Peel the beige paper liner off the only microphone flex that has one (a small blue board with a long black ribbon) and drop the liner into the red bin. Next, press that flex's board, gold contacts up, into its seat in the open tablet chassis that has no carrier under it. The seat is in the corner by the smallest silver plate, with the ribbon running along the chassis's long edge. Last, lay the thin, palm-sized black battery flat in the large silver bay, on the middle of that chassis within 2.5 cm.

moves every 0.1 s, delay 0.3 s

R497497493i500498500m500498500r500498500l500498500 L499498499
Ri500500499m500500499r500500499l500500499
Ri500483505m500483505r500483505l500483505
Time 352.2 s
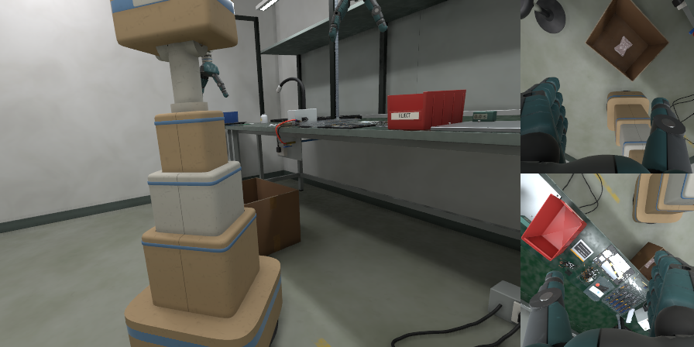C513 R606428548500600500404500528157t500404681i543593684m514593684r486593684l457593684e587348467 L434471669500600500596500471156t500597680i543407683m514407683r486407683l457407683e401423595

Ri500483505m500483505r500483505l500483505 L498499498
Ri500483505m500483505r500483505l500483505
Ri500483504m500483504r500483504l500483504
Ri500483503m500483503r500483503l500483503
Ri500482502m500482502r500482502l500482502
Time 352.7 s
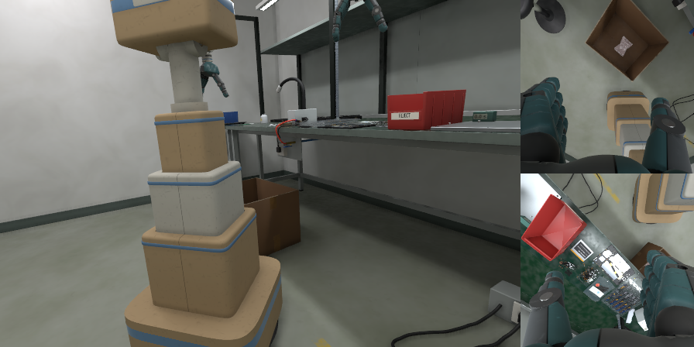C513 R607428547500600500404500528148t500404681i543578688m514578688r486578688l457578688e587350467 L434471669500600500596500471156t500597680i543407683m514407683r486407683l457407683e401423595

Ri500482501m500482501r500482501l500482501
Ri500482501m500482501r500482501l500482501
Ri500483500m500483500r500483500l500483500
Ri500483499m500483499r500483499l500483499
Ri500483498m500483498r500483498l500483498
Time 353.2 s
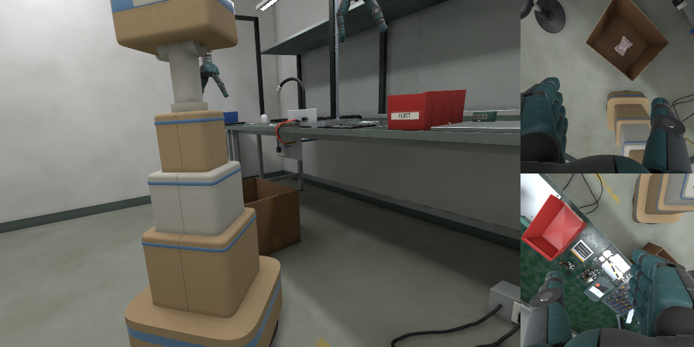C513 R607428547500600500404500528123t500404681i543553691m514553691r486553691l457553691e587350467 L434471669500600500596500471156t500597680i543407683m514407683r486407683l457407683e401423595

Ri500483497m500483497r500483497l500483497
Ri500486497m500486497r500486497l500486497
R495498496502500500500i500489497m500489497r500489497l500489497
R491502508508499503500i500492497m500492497r500492497l500492497
R486506521514498507500i500494497m500494497r500494497l500494497
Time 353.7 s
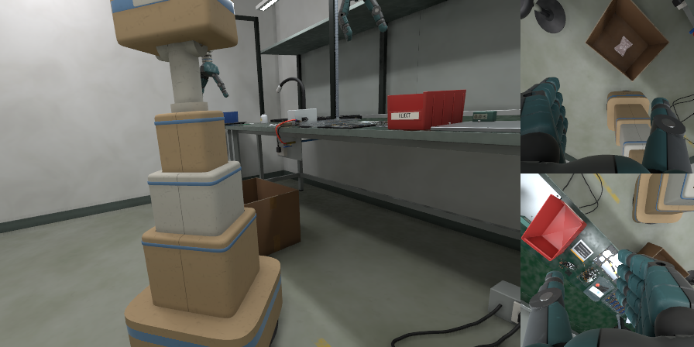C513 R607428547500600500404500528100t500404681i543530690m514530690r486530690l457530690e587350467 L434471669500600500596500471156t500597680i543407683m514407683r486407683l457407683e401423595

R484508526517498508500i500495497m500495497r500495497l500495497
R484508527517498508500i500495497m500495497r500495497l500495497
R485505527517499508500i500497498m500497498r500497498l500497498
R485503528518500508500
R486501528518500507500
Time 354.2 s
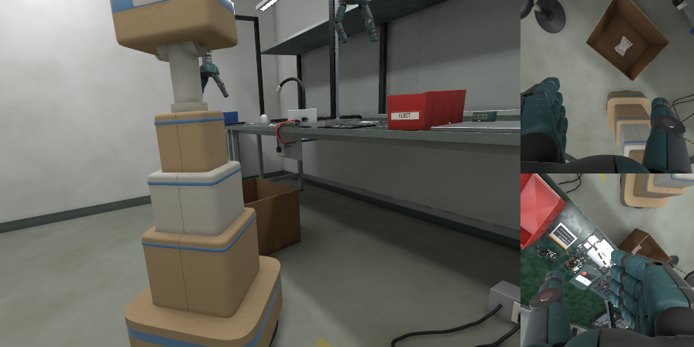C513 R601432559490598519404485524086t500404681i543516685m514516685r486516685l457516685e588353466 L434471669500600500596500471156t500597680i543407683m514407683r486407683l457407683e401423595

R487499528518500507500
R488497529518501507500
R489496529518502506500
R490494528518503506500
R491491527518503507500
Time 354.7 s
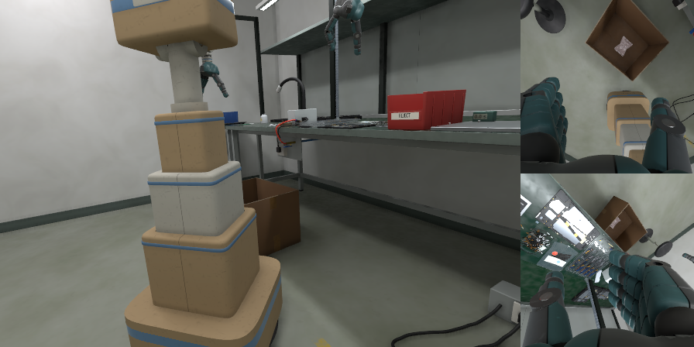C513 R594434577475584548408463515084t500404681i543514684m514514684r486514684l457514684e590368464 L434471669500600500596500471156t500597680i543407683m514407683r486407683l457407683e401423595

R493490527518504506500
R495490526517504506500
R496488525517505506500
R498488523517507506500
R499487522517507506500
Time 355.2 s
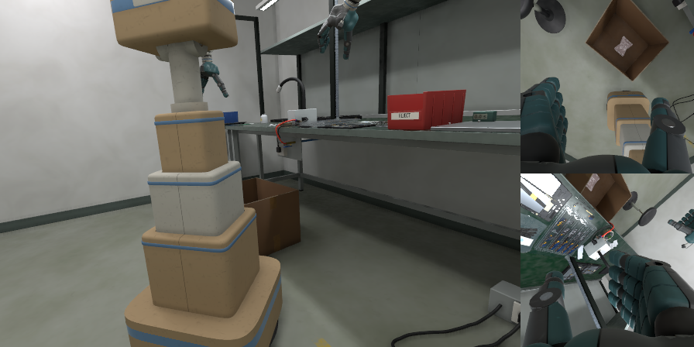C513 R589431594469560574415448506084t500404681i543514684m514514684r486514684l457514684e590385464 L434471669500600500596500471156t500597680i543407683m514407683r486407683l457407683e401423595

R500487521516508507500
R503488519515509507500
R505489517515509506500
R507489516514510506500
R508490515514511507500
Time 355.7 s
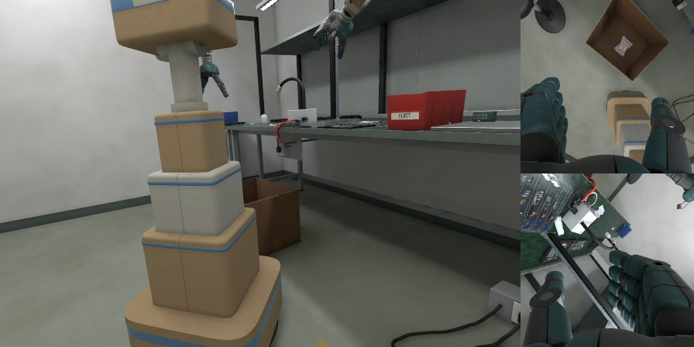C513 R589425608473531591423436499084t500404681i543514684m514514684r486514684l457514684e587402466 L434471669500600500596500471156t500597680i543407683m514407683r486407683l457407683e401423595

R509492513513512507500
R510495511512512508500
R511496510511513508500
R511499509510513508500
R511502507509513509500
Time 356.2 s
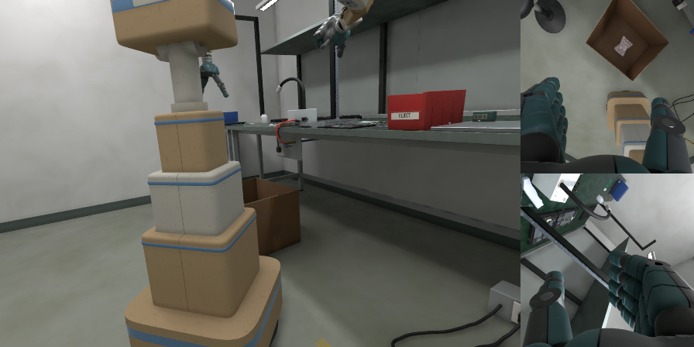C513 R593421617488506599431428496084t500404681i543514684m514514684r486514684l457514684e580418470 L434471669500600500596500471156t500597680i543407683m514407683r486407683l457407683e401423595

R511505505507513508500
R508504503505510506500
R504502501503506504500
R502501499502504502500
R503501499502504502500
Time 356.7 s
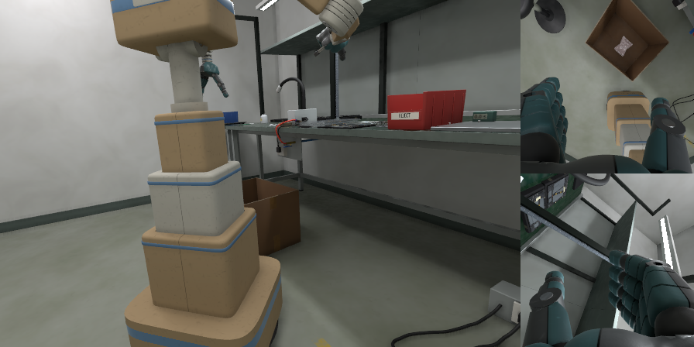C513 R601422623514488598444417498084t500404681i543514684m514514684r486514684l457514684e571433476 L434471669500600500596500471156t500597680i543407683m514407683r486407683l457407683e401423595

R503503500501504503500
R502503501501504503500
R502503501501505503500
R504509501501508506500
R505517502501512510500
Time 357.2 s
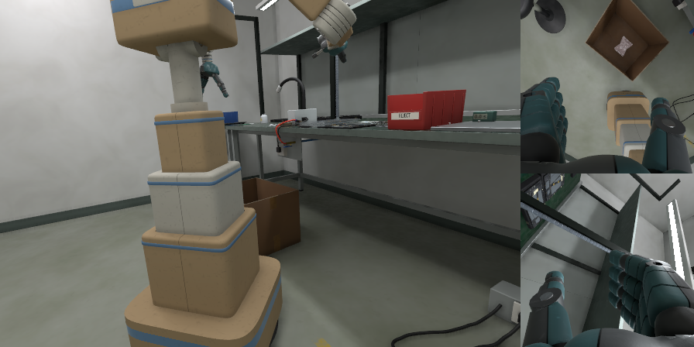C513 R603424623523486596449414499084t500404681i543514684m514514684r486514684l457514684e566438479 L434471669500600500596500471156t500597680i543407683m514407683r486407683l457407683e401423595

R503523502501514512500
R501525502501514512500
R499528502500513512500
R495531501498512513500
R490533501496512514500
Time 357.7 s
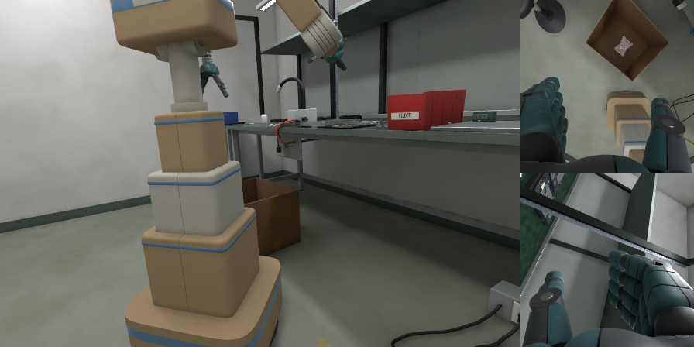C513 R606433625544490589465407507084t500404681i543514684m514514684r486514684l457514684e557446484 L434471669500600500596500471156t500597680i543407683m514407683r486407683l457407683e401423595

R486535502495511514500
R482536502495510514500
R478537502494509514500
R473536502493507514500
R470535502492506514500
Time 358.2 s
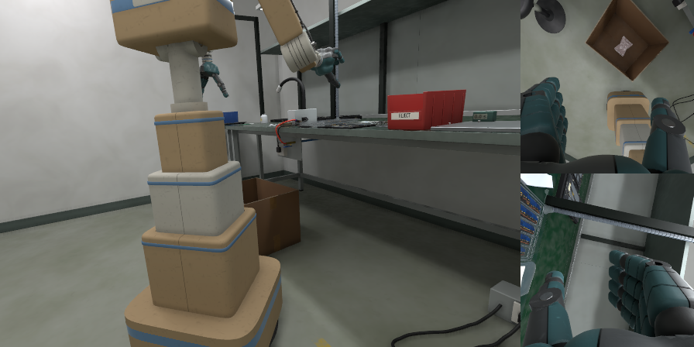C513 R602453626563509577492402518084t500404681i543514684m514514684r486514684l457514684e541455494 L434471669500600500596500471156t500597680i543407683m514407683r486407683l457407683e401423595

R468533501492505514500
R465531501492504514500
R462529502491503514500
R461527502491502513500
R459525501492500513500
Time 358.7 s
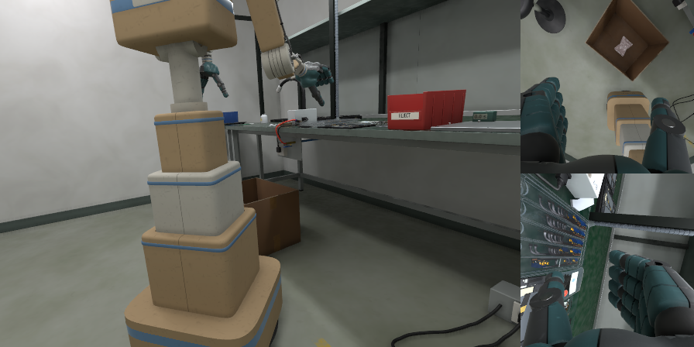C513 R587474627566537565520407532084t500404681i543514684m514514684r486514684l457514684e524460502 L434471669500600500596500471156t500597680i543407683m514407683r486407683l457407683e401423595

R459524500492500513500
R461523502492500512500
R465526504493501511500
R477533508496506506500
R489539512500511500500
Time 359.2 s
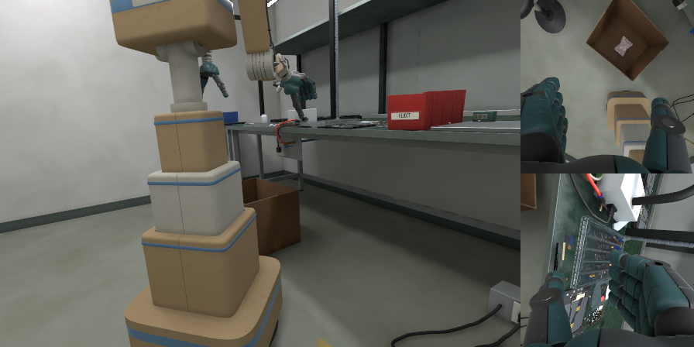C513 R565490627556562555542421545084t500404681i543514684m514514684r486514684l457514684e510461509 L433471669500600500596500471156t500597680i543407683m514407683r486407683l457407683e401423595

R495541515503512497500
R498540516503512497500
R500528511502509498500
R501510504
hold
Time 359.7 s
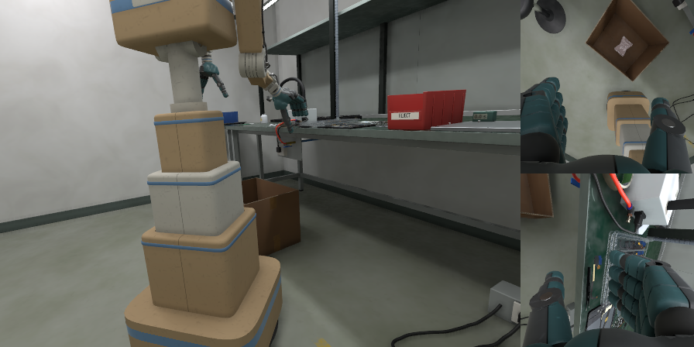C513 R555511633561566544552425540084t500404681i543514684m514514684r486514684l457514684e502457520 L433471669500600500596500471156t500597680i543407683m514407683r486407683l457407683e401423595

hold
hold
hold
hold
R501497498
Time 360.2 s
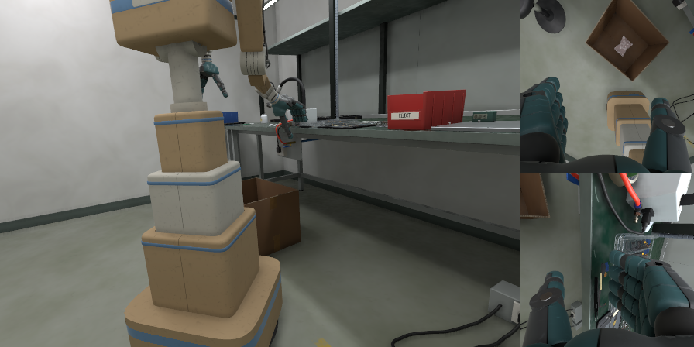C513 R555516635564564541554423536084t500404681i543514684m514514684r486514684l457514684e503454527 L433471669500600500596500471156t500597680i543407683m514407683r486407683l457407683e401424594

R501496498
hold
hold
R500499499
R504503501501501500500
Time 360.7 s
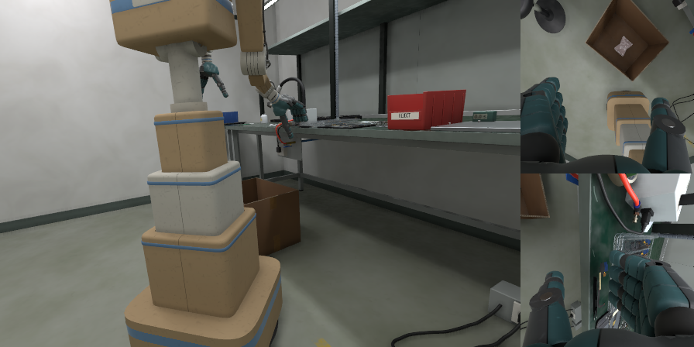C513 R556516635564564541554424536084t500404681i543514684m514514684r486514684l457514684e503454526 L433471669500600500596500471156t500597680i543407683m514407683r486407683l457407683e401423595

R508507503501502500500
R509509503
R508508503500501501500
R505505501
hold
hold
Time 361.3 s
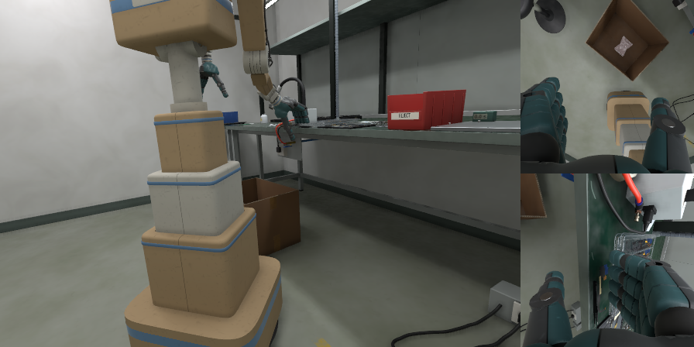C513 R559519637565564541554423534084t500404681i543514684m514514684r486514684l457514684e506452530 L433471669500600500596500471156t500597680i543407683m514407683r486407683l457407683e401423595

hold
hold
R500499498
R500500499
R500501499
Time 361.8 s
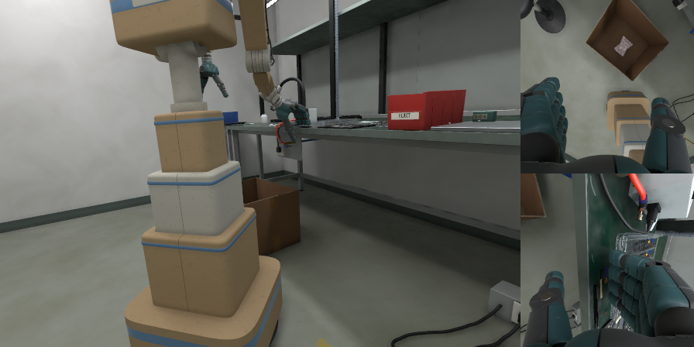C513 R560521637565565540555424534084t500404681i543514684m514514684r486514684l457514684e508451532 L433471669500600500596500471156t500597680i543407683m514407683r486407683l457407683e401423594

R500501498
R500501498
R500501498
R500501498
R499501498
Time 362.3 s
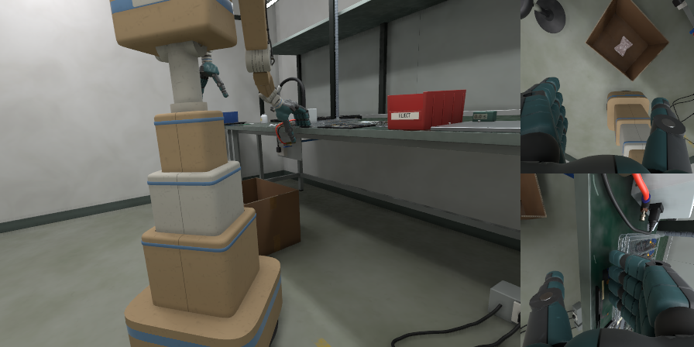C513 R560522638565565540555424534084t500404681i543514684m514514684r486514684l457514684e508450533 L433471669500600500596500471156t500597680i543407683m514407683r486407683l457407683e401423594

R499500499
R500497498
R500497498500500500500i500499500m500499500r500499500l500499500 L500498498
hold
hold
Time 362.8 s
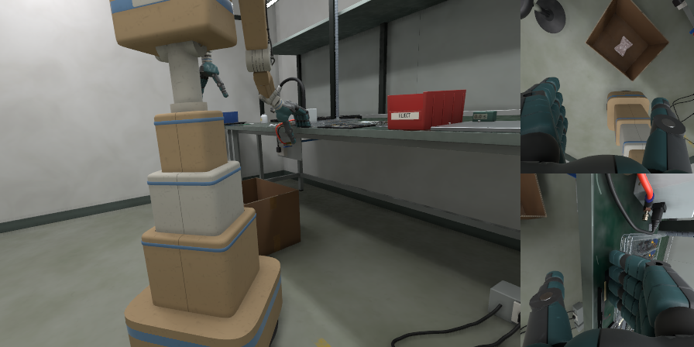C513 R560524638565564540555424534084t500404681i543514684m514514684r486514684l457514684e508450534 L433471669500600500596500471156t500597680i543407683m514407683r486407683l457407683e401423594

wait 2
R500497498
R501495498
R502496499
R503497499
R502500499
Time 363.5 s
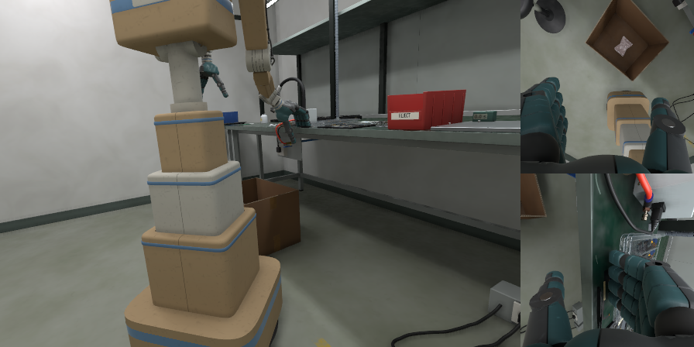C513 R560523637565564540555424534083t500404681i543513684m514513684r486513684l457513684e508450533 L433471669500600500596500471156t500597680i543407683m514407683r486407683l457407683e401423594

R500501499
R499500499
R498499500500499500500i500501500m500501500r500501500l500501500
R495499504500497500500
R492499507500495500500
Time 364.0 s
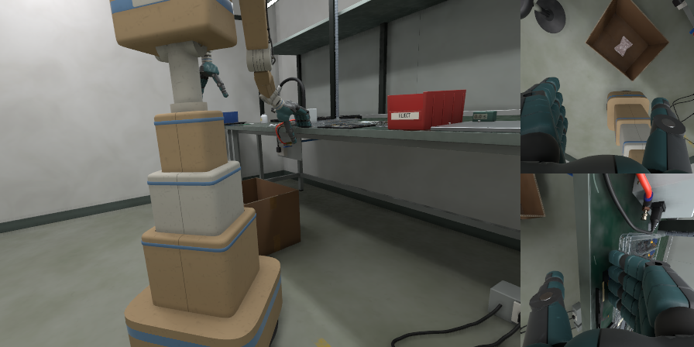C513 R561524638565564540555423534083t500404681i543513684m514513684r486513684l457513684e509449534 L433471669500600500596500471156t500597680i543407683m514407683r486407683l457407683e401423594

R490498508500493500500
R489498508501491501500i500499499m500499499r500499499l500499499
R489498507501490501500i500498499m500498499r500498499l500498499
R489498506500491500500
R489498505500491500500i500498500m500498500r500498500l500498500
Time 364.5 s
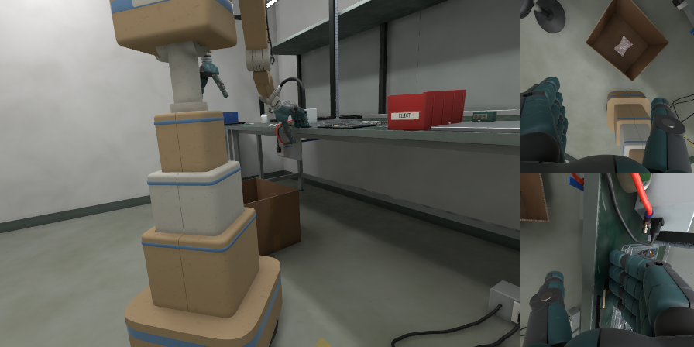C513 R557524642562564545551423538084t500404681i543514684m514514684r486514684l457514684e508449535 L433471669500600500596500471156t500597680i543407683m514407683r486407683l457407683e401423594

R489498506501491500500i500498500m500498500r500498500l500498500
R490498505500492500500
R490498504500493501500i500499501m500499501r500499501l500499501
R491498504501493501500i500500501m500500501r500500501l500500501
R492499503501494500500i500501501m500501501r500501501l500501501
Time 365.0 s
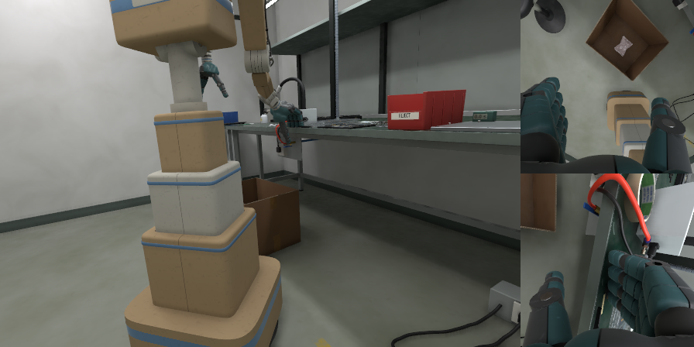C513 R551524646554564555544423546083t500404681i543513683m514513683r486513683l457513683e507451532 L433471669500600500596500471156t500597680i543407683m514407683r486407683l457407683e401423594

R493499502500495500500i500502500m500502500r500502500l500502500
R495499501500496501500i500502499m500502499r500502499l500502499
Ri500502498m500502498r500502498l500502498
Ri500501498m500501498r500501498l500501498
R500498499500500500500i500499499m500499499r500499499l500499499
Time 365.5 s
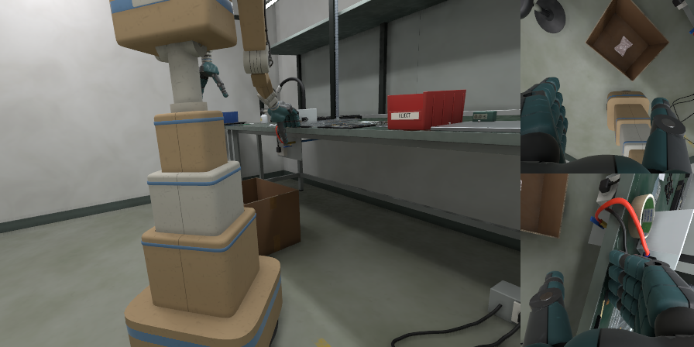C513 R546524648547564561538423551084t500404681i543514684m514514684r486514684l457514684e506452530 L433471669500600500596500471156t500597680i543407683m514407683r486407683l457407683e401423594

Ri500498500m500498500r500498500l500498500
Ri500496501m500496501r500496501l500496501
R500497498i500495501m500495501r500495501l500495501
Ri500494501m500494501r500494501l500494501
R501497497i500496501m500496501r500496501l500496501
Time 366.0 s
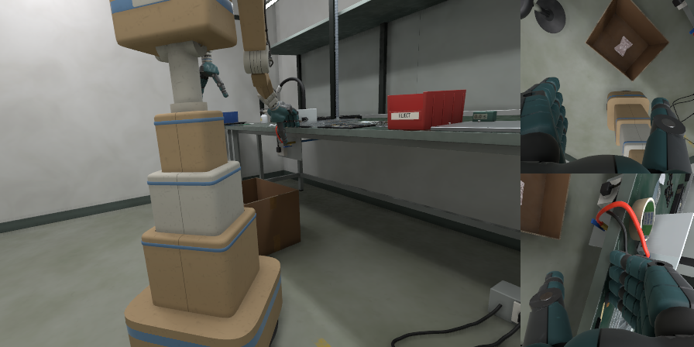C513 R545524649546564562538423552084t500404681i543514683m514514683r486514683l457514683e506452530 L433471669500600500596500471156t500597680i543407683m514407683r486407683l457407683e401423594

R502494496i500499500m500499500r500499500l500499500
R506493493500505501500i500503499m500503499r500503499l500503499
R513494490500512500500i500507499m500507499r500507499l500507499
R516495488500516500500i500504499m500504499r500504499l500504499
R517497487500517500500i500501500m500501500r500501500l500501500
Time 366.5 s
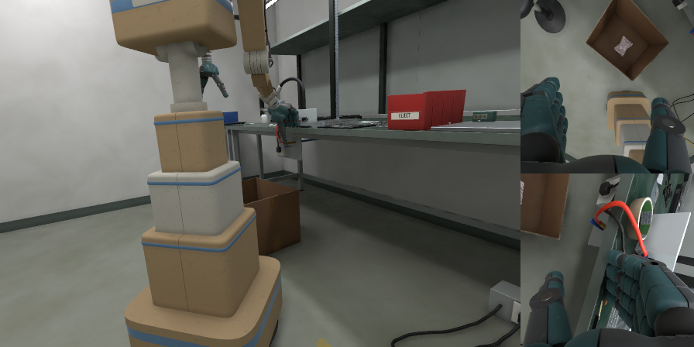C513 R546523648546564561539424551080t500404681i543510684m514510684r486510684l457510684e506452529 L433471669500600500596500471156t500597680i543407683m514407683r486407683l457407683e401423594

R515498488500513500500
R511500490500507500500
R507501493
R504501496
R502502497
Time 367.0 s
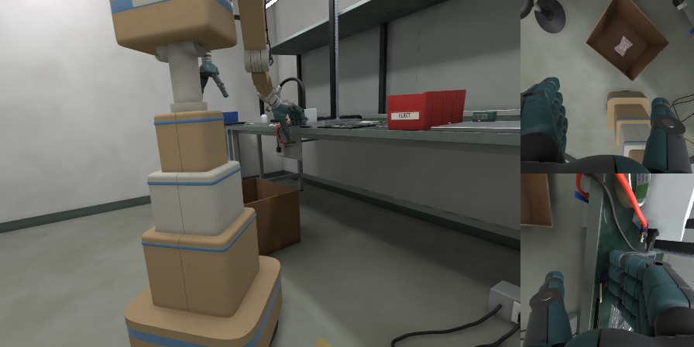C513 R554522643559565548550424540084t500404681i543514683m514514683r486514683l457514683e506450533 L433471669500600500596500471156t500597680i543407683m514407683r486407683l457407683e401423594

R501502498
R500501498
hold
Ri500499500m500499500r500499500l500499500
hold
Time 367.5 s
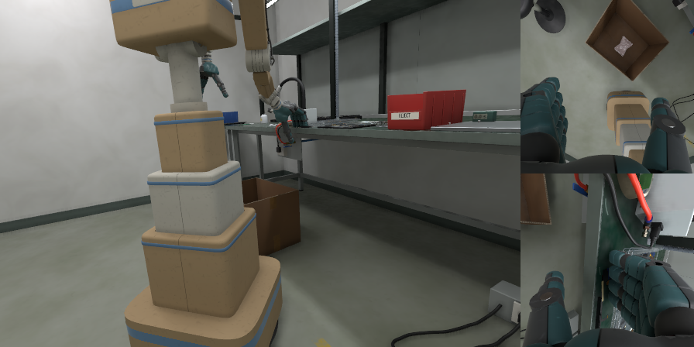C513 R557524642560564547551423539084t500404681i543514684m514514684r486514684l457514684e508450533 L433471669500600500596500471156t500597680i543407683m514407683r486407683l457407683e401423594

hold
Ri500498500m500498500r500498500l500498500
Ri500498499m500498499r500498499l500498499
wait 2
Rm500499499
Ri500500499m500500499r500500499l500500499
Ri500501500m500501500r500501500l500501500
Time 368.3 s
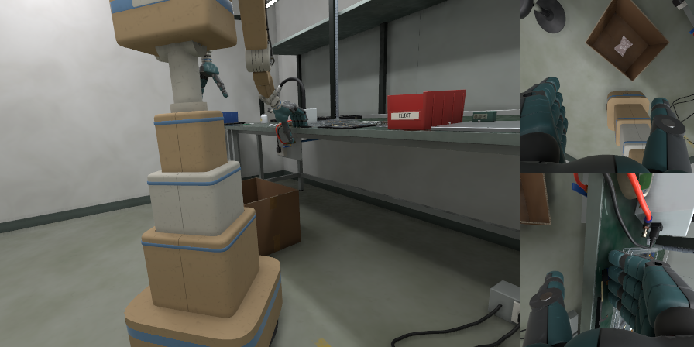C513 R557524642561564547551423539083t500404681i543513683m514513683r486513683l457513683e508450533 L433471669500600500596500471156t500597680i543407683m514407683r486407683l457407683e401423595

Ri500502501m500502501r500502501l500502501
hold
Ri500501502m500501502r500501502l500501502
Ri500500501m500500501r500500501
Ri500498501m500498501r500498501l500498501
Ri500497499m500497499r500497499l500497499
Ri500496498m500496498r500496498l500496498
Ri500496497m500496497r500496497l500496497
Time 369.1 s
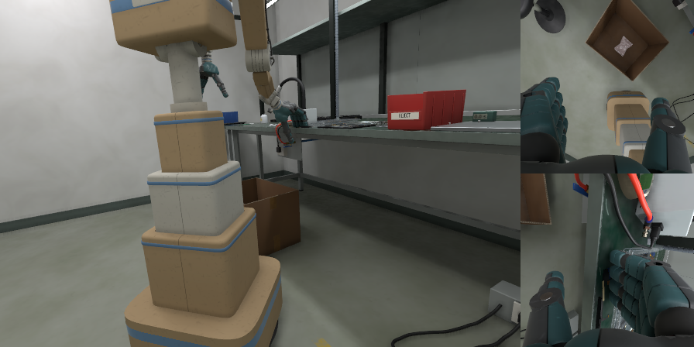C513 R556524642561564547551423539085t500404681i543515685m514515685r486515685l457515685e508450533 L433471669500600500596500471156t500597680i543407683m514407683r486407683l457407683e401423594

Ri500498497m500498497r500498497l500498497
hold
Ri500501499m500501499r500501499l500501499
Ri500502501m500502501r500502501l500502501
Ri500503502m500503502r500503502l500503502
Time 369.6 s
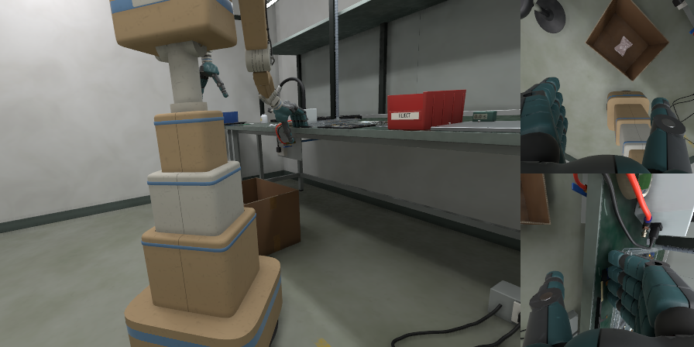C513 R557524642561564547551423539082t500404681i543512683m514512683r486512683l457512683e508450533 L433471669500600500596500471156t500597680i543407683m514407683r486407683l457407683e401423595

Ri500501503m500501503r500501503l500501503
Ri500499502m500499502r500499502l500499502
Ri500497502m500497502r500497502l500497502
Ri500496500m500496500r500496500l500496500
Ri500496498m500496498r500496498l500496498
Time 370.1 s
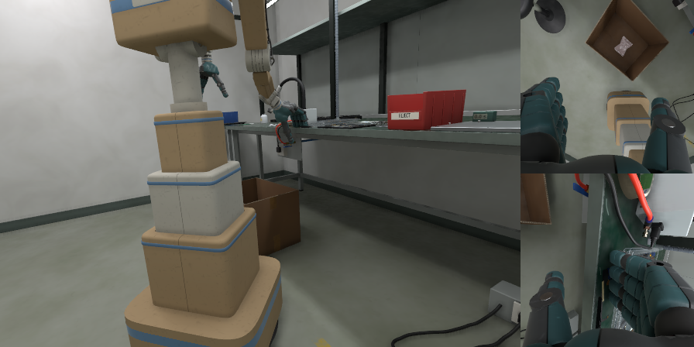C513 R556524642560564547551423539085t500404681i543515684m514515684r486515684l457515684e508450533 L433471669500600500596500471156t500597680i543407683m514407683r486407683l457407683e401423594

Ri500499498m500499498r500499498l500499498
Ri500503498m500503498r500503498l500503498
R499501498500498500500i500505499m500505499r500505499l500505499
R497500499500496500500i500504499m500504499r500504499l500504499
R497499501500495500500i500502499m500502499r500502499l500502499
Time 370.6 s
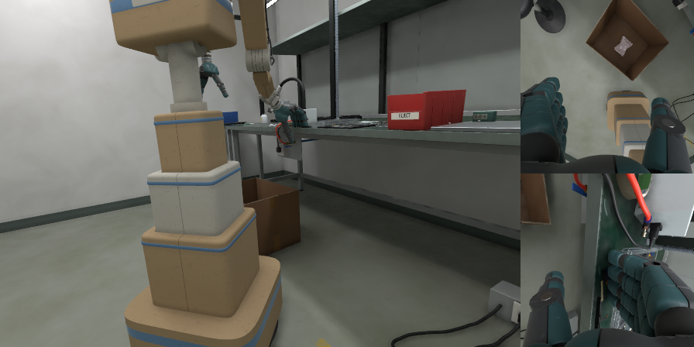C513 R557524642561564547551423539082t500404681i543512684m514512684r486512684l457512684e508450533 L433471669500600500596500471156t500597680i543407683m514407683r486407683l457407683e401423595

R496498503500494500500i500498500m500498500r500498500l500498500
R494498503500493501500i500495500m500495500r500495500l500495500
R492498503500493501500i500493501m500493501r500493501l500493501
R492499503500492500500i500493501m500493501r500493501l500493501
R491500503500492500500i500494501m500494501r500494501l500494501
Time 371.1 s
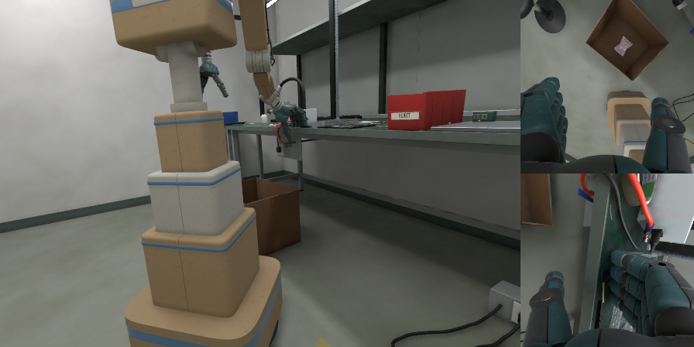C513 R555524643557564551548423543087t500404681i543517683m514517683r486517683l457517683e508451532 L433471669500600500596500471156t500597680i543407683m514407683r486407683l457407683e401423594

R491501503500493501500i500496500m500496500r500496500l500496500
R490502504500494501500i500499499m500499499r500499499l500499499
R490503504500494501500i500505499m500505499r500505499l500505499
R489502503500495501500i500507499m500507499r500507499l500507499
R491501502500496501500i500507499m500507499r500507499l500507499
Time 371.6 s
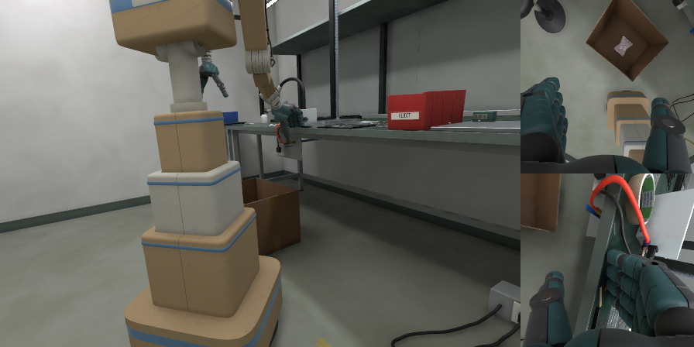C513 R551523646550564559541423549080t500404681i543510685m514510685r486510685l457510685e508452529 L433471669500600500596500471156t500597680i543407683m514407683r486407683l457407683e401423595

R493500502500496501500i500505499m500505499r500505499l500505499
R495499501i500501499m500501499r500501499l500501499
R497497500i500496499m500496499r500496499l500496499
R498497499i500492500m500492500r500492500l500492500
Ri500493501m500493501r500493501l500493501
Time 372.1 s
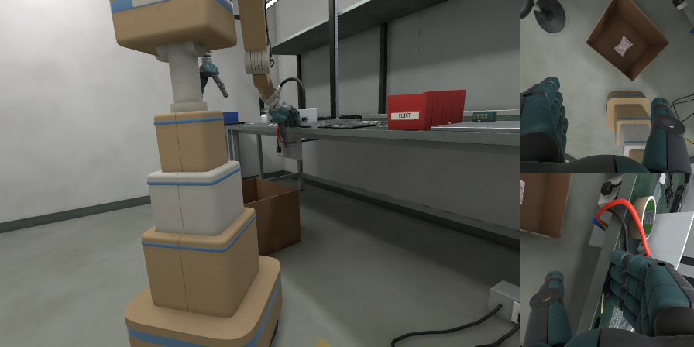C513 R546525649544564563537423553088t500404681i543518683m514518683r486518683l457518683e507452529 L433471669500600500596500471156t500597680i543407683m514407683r486407683l457407683e401423595

R500499498500499500500i500493501m500493501r500493501l500493501
Ri500494501m500494501r500494501l500494501
Ri500496500m500496500r500496500l500496500
Ri500499499m500499499r500499499l500499499
R500500496i500505499m500505499r500504499l500505499
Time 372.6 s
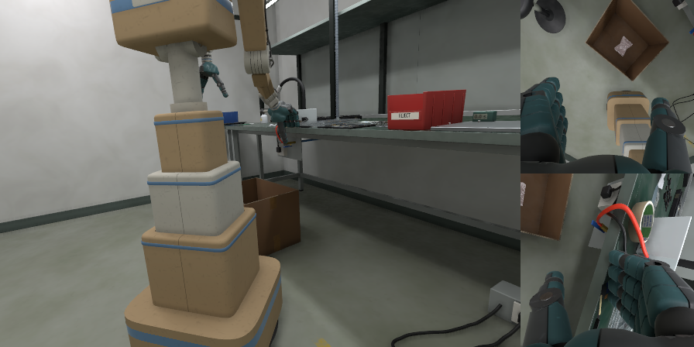C513 R545524649544564563536423553082t500404681i543512684m514512684r486512684l457512684e507452529 L433471669500600500596500471156t500597680i543407683m514407683r486407683l457407683e401423594

R501496495i500507499m500507499r500507499l500507499
R505494492500503501500i500507499m500507499r500507499l500507499
R510493489500506501500i500503499m500503499r500503499l500503499
R512496486500508500500i500498500m500498500r500498500l500498500
R513499485500509500500
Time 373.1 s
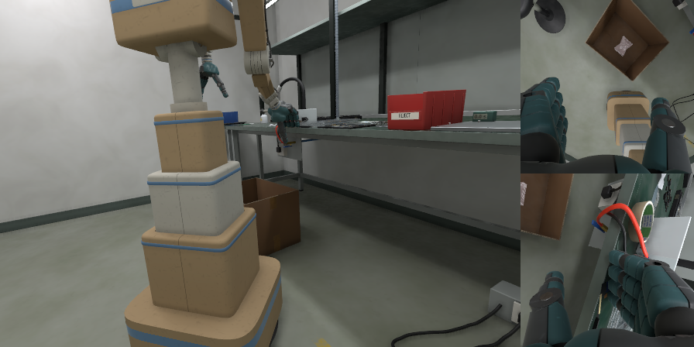C513 R545523649543564563536424553084t500404681i543514684m514514684r486514684l457514684e507453528 L433472669500600499596500471156t500597680i543407683m514407683r486407683l457407683e401423595

R510500488500506500500i500497500m500497500r500497500l500497500
R508501492i500498500m500498500r500498500l500498500
R505500495
R501499497
hold
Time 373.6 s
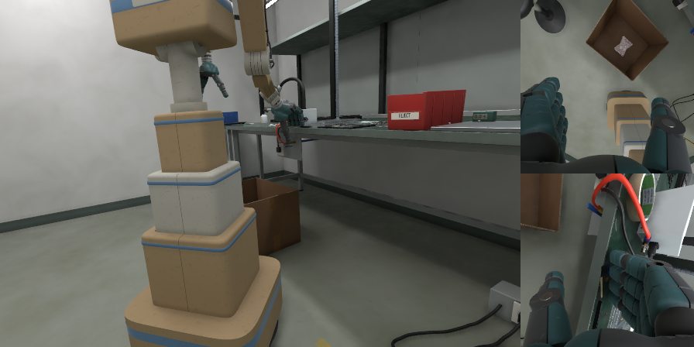C513 R551523643550565557543424548085t500404681i543515684m514515684r486515684l457515684e507454526 L433471669500600500596500471156t500597680i543407683m514407683r486407683l457407683e401423594

hold
hold
hold
hold
R499497498
hold
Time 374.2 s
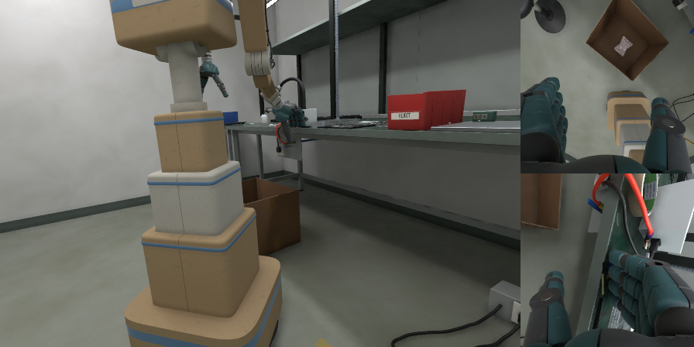C513 R553523642551565557543424548084t500404681i543514684m514514684r486514684l457514684e507455525 L433471669500600500596500471156t500597680i543407683m514407683r486407683l457407683e401423594

hold
hold
R500500499
R499501499
R499501499
R498500500
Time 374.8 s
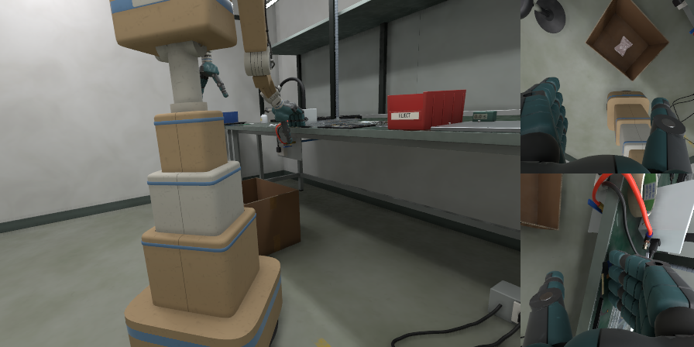C513 R552523642551565557543424548084t500404681i543514684m514514684r486514684l457514684e507455525 L433471669500600500596500471156t500597680i543407683m514407683r486407683l457407683e401423594

R498500500i500499500m500499500r500499500l500499500
R497500500500499501500
R497500501500498501500
R496500501500498500500i500498499m500498499r500498499l500498499
R496500501500497500500
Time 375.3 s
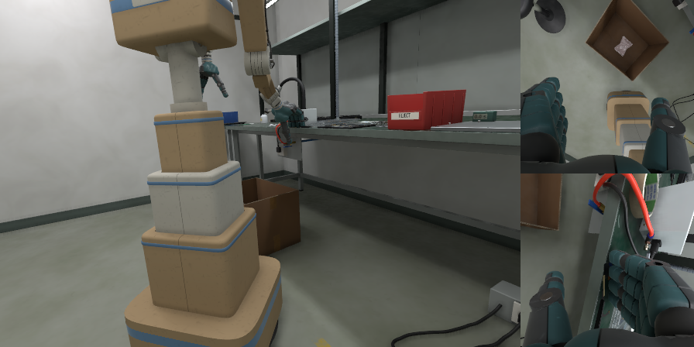C513 R552524642551565557543424548084t500404681i543514684m514514684r486514684l457514684e507454526 L433471669500600500596500471156t500597680i543407683m514407683r486407683l457407683e401423594

R495500501i500498499m500498499l500498499
R495500501500497501500
R495500501500497501500
R496500501499497500500m500499500l500499500
R496500501499497500500i500500501m500500501r500500501l500500501
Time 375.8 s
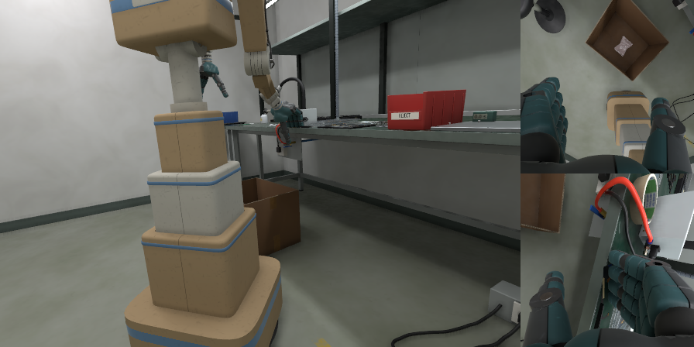C513 R550524644548564559541423550083t500404681i543513683m514513683r486513683l457513683e507454526 L433471669500600500596500471156t500597680i543407683m514407683r486407683l457407683e401423595

R495501501500497501500i500501501m500501501r500501501l500501501
R495501501500498501500i500501501r500501501l500501501
R496500501500498500500
R496500501500497500500
Ri500499499m500499499r500499499l500499499
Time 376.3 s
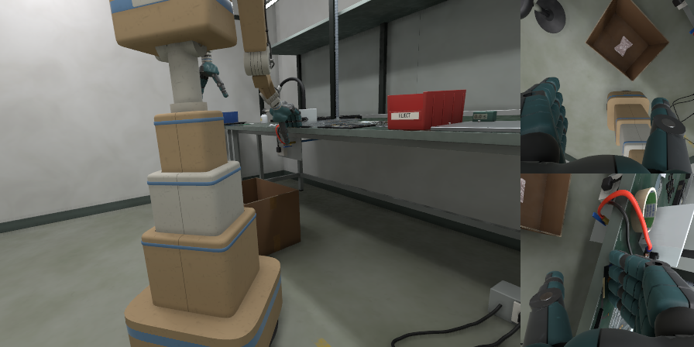C513 R548524645545565562538424552084t500404681i543514684m514514684r486514684l457514684e507454525 L433471669500600500596500471156t500597680i543407683m514407683r486407683l457407683e401423595

Ri500498498m500498498r500498498l500498498
Ri500497497m500497497r500497497l500497497
Rm500497497
Ri500497498m500497498r500497498l500497498
R499498498501500500500i500498500m500498500r500498500l500498500
R499496498502501498500i500499502m500499502r500499502l500499502
R498497501506502495500i500498502m500498502r500498502l500498502
